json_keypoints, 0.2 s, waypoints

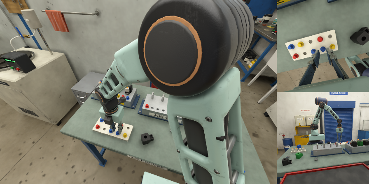R 255 360 65, 0 0 -100, 0 -100 0, 28. Base. Head 17 44. Camera -1 158 640, 69 21 -69, 29 -96 0
{"arm": {"points": [255.7, 360.4, 185.3, 255.3, 383.6, 65.2, 255.3, 336.0, 65.4]}, "base": [0.0, 0.0, 0.000], "head": [0.292, 0.763]}

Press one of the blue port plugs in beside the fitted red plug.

{"arm": {"points": [256.8, 360.8, 172.3, 256.3, 383.9, 52.2, 256.3, 336.3, 52.4]}, "base": [-0.1, 0.0, 0.000]}
